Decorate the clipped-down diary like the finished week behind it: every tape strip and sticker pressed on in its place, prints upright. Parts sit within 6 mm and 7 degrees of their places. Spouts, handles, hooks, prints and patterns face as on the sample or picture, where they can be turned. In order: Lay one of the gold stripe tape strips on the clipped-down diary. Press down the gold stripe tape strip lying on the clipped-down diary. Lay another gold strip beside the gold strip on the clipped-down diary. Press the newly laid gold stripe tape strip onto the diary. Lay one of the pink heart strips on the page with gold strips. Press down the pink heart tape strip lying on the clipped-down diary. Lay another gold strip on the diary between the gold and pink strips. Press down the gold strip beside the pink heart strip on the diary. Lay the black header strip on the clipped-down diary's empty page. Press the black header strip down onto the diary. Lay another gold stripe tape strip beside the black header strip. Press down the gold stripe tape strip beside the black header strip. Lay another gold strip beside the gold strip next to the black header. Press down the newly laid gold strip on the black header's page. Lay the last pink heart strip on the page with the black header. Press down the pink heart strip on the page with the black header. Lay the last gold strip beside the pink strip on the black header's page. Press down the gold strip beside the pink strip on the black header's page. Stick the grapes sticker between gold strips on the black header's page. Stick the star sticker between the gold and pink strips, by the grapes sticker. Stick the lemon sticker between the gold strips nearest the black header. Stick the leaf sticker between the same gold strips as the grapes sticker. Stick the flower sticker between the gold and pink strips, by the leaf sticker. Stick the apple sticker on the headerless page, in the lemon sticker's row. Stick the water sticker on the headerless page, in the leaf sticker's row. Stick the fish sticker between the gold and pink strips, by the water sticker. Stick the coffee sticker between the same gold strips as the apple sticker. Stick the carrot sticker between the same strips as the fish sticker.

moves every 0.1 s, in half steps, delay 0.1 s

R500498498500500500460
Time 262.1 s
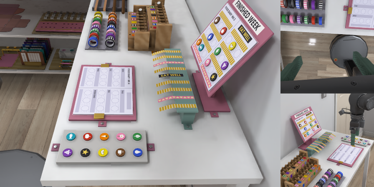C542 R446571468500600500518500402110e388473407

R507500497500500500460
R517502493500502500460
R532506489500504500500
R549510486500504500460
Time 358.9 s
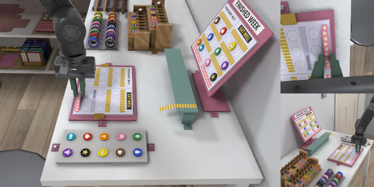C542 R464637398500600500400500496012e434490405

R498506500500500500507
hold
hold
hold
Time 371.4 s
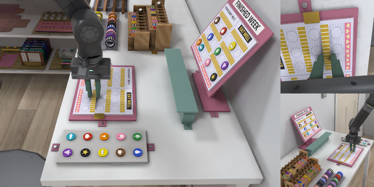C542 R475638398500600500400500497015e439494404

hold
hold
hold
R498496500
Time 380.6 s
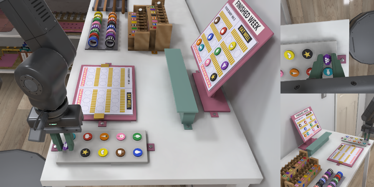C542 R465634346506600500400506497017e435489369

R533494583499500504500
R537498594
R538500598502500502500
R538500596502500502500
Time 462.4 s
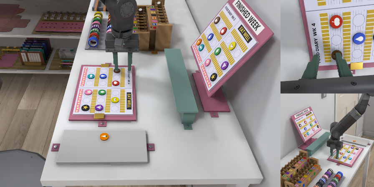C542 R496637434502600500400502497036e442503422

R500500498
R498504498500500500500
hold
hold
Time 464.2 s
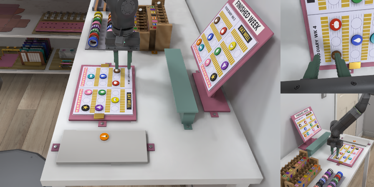C542 R496633432501600500400501497032e441501420

R488490415
R488492403
R487496396
R485498396
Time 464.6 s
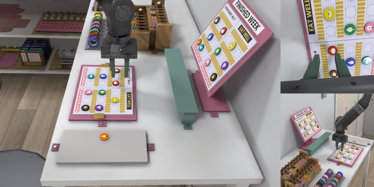C542 R494631414501600500400501497032e440497410

R485500396
R487502398
R487504398
R487504398
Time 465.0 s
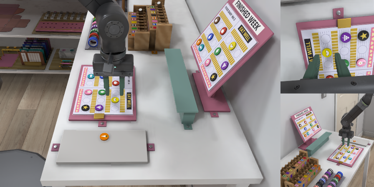C542 R491631392501600500400501497032e442494398

R487504398
R487506400
R488506413
R490506429
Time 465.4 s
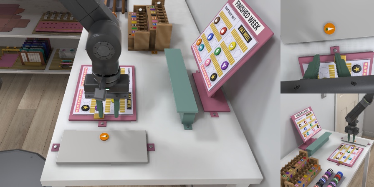C542 R489633370501600500400501497032e443494385

R492508452
R495508469
R496504485
hold
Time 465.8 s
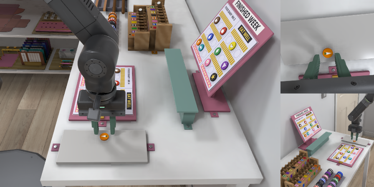C542 R487634358501600500400501497032e444496377

hold
hold
hold
hold
R499498504
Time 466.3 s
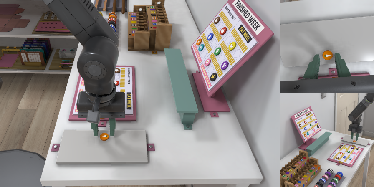C542 R487635357501600500400501497032e445496377

hold
hold
hold
R498512500
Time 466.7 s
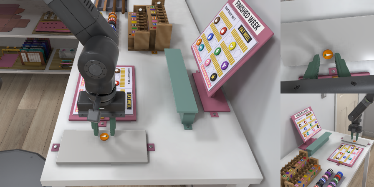C542 R487635358501600500400501497032e445496377

R496522499
R496520501
R498510502
R498504502
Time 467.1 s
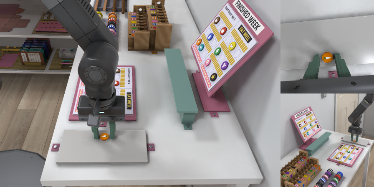C542 R487638358501600500400501497032e447498377

R498500500
R498500500500500500485
hold
hold
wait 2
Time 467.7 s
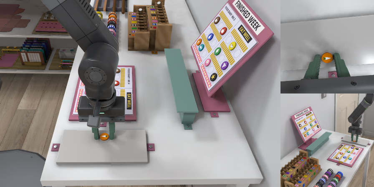C542 R487639358500600500400500497024e447498377

hold
hold
R496500499
R492498501
R490498500
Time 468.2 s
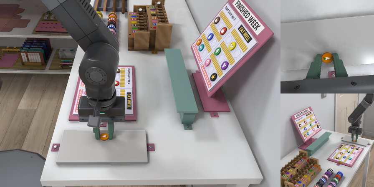C542 R487639358500600500400500497024e447498377

R488498500501500496500
R486496500499500492500
R492496501500500488500
R496498501500500490500
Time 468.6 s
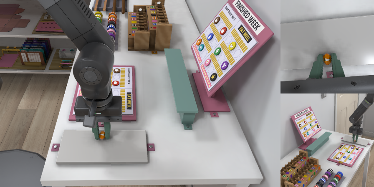C542 R486638358504600500400504497017e446497377

R500498500
R500498500500500498500
hold
hold
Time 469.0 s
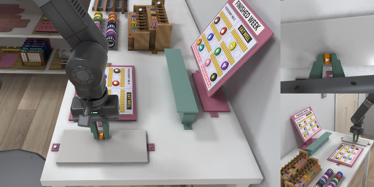C542 R486638358508600500400508497017e445496377

R497496504500500500506
R496480513
R491466527
R486470548500500502500
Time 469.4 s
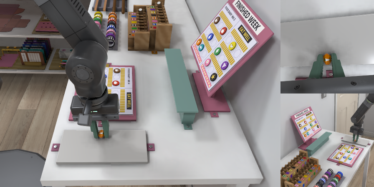C542 R485637359508600500400508497017e444495378

R482482568
R479490586499500504500
R477492598
R475496601502500502500
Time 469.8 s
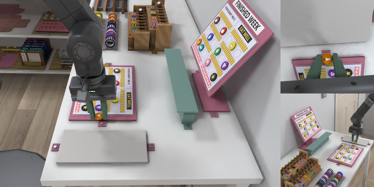C542 R482632372506600500400506497023e439491387

R475498599502500502500
R475500599
R475502599502500502500
R475502599501500504500
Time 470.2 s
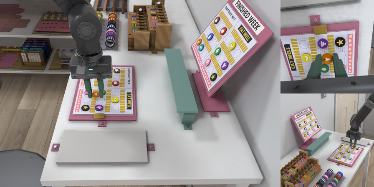C542 R477632394505600500400505497023e435490400

R475500599
R475500599502500502500
R475500597502500502500
R480502584
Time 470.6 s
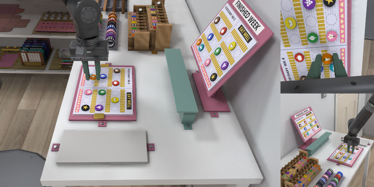C542 R472632416503600500400503497023e430490413

R482504568501500504500
R488504547
R493504529
R496502513
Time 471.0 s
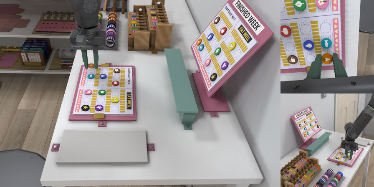C542 R468633432500600500400500497023e427492422

hold
hold
hold
hold
hold
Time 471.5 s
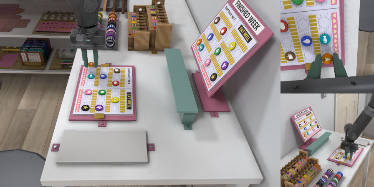C542 R468634434500600500400500497023e427492423

R499498496
hold
hold
hold
R500512498
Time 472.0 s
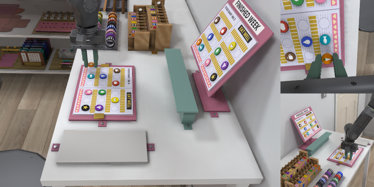C542 R468634433500600500400500497023e427492423

R500522500
R498522500
R498516500500498500513
R498508498
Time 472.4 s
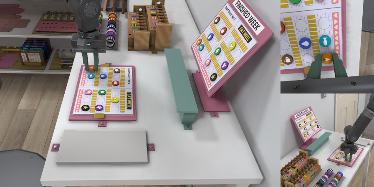C542 R468638433500600500400500497023e429495425

R498502498500500500500
hold
hold
hold
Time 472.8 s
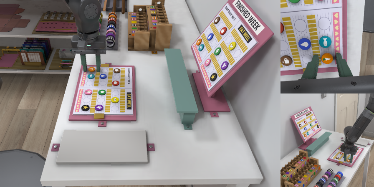C542 R468638433500600500400500496036e430496425

R498496498
R500490498
R502482498
R512484500500500498500
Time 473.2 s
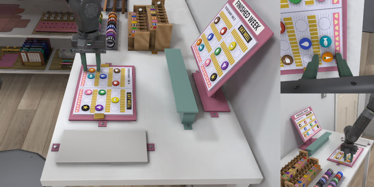C542 R468637433500600500400500496036e430495425

R524490500501500496500
R524498500501500496500
R518504499
R511510498498500498500
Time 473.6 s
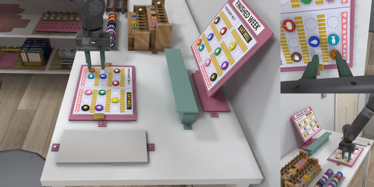C542 R473636434502600500400502497036e430495424

R502512498
R498512500
R498510500502500500500
R498514500501500504500
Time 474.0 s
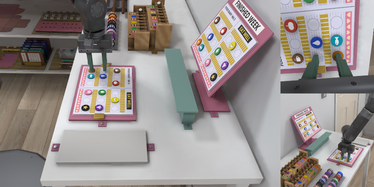C542 R474637433502600500400502496036e432496425

R498516500501500508500
R498516500499500504500
R498516500500500498500
hold
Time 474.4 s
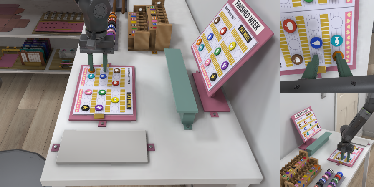C542 R474638434498600500400498496036e433497424

R498516500501502496500
hold
hold
R498498500
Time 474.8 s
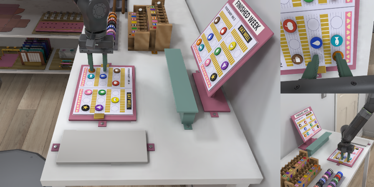C542 R474638433499600500400499496036e433497424

R498478500500500498540
R500448498500500498540
R505422495500500498540
R511406494500500498540
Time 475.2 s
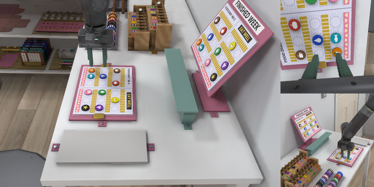C542 R474630433500600500400500496036e430494422

R515400492500500500540
R514412492500500500540
R511432494500500500531
R507456497
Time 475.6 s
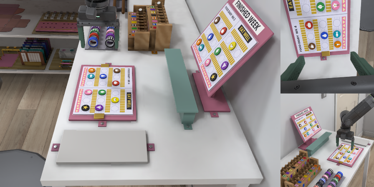C542 R477611432500600500400500496109e419484413

R504474499
R500486498
hold
hold
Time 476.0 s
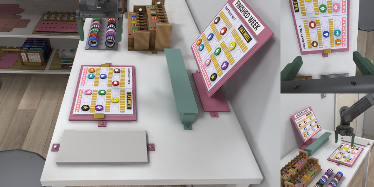C542 R478606432500600500400500496110e416482411

hold
hold
hold
hold
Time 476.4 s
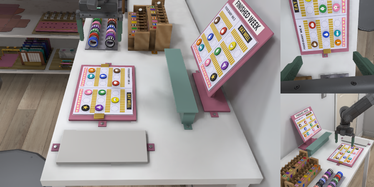C542 R478606432500600500400500496110e416482411

hold
hold
hold
hold
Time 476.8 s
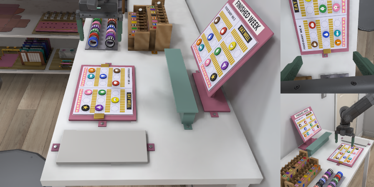C542 R478606432500600500400500496110e416482411

done
